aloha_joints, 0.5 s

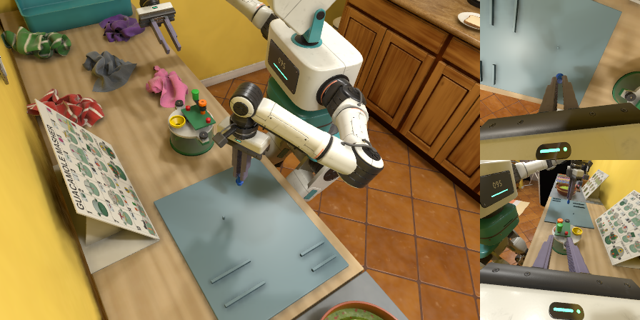R joints 125 58 -121 76 -8 88 -85, 463 -215 241, -14 89 -43, 99 16 0, 30. L joints 112 59 -86 100 -74 110 -102, 426 317 152, -1 0 -100, 56 -83 -1, 12. Torso joints 291. Base. Camera 696 851 893, -29 -59 -75, -92 39 6
[1.956, 1.030, -1.507, 1.747, -1.292, 1.928, -1.772, 0.09, 2.173, 1.011, -2.119, 1.319, -0.143, 1.529, -1.491, 0.24, 0.291, 0.000, 0.000, 0.000]

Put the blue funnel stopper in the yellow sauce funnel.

[2.125, 0.611, -1.656, 1.496, -1.128, 1.834, -1.619, 0.00, 2.175, 1.010, -2.119, 1.317, -0.141, 1.531, -1.489, 0.24, 0.290, 0.000, 0.000, 0.000]
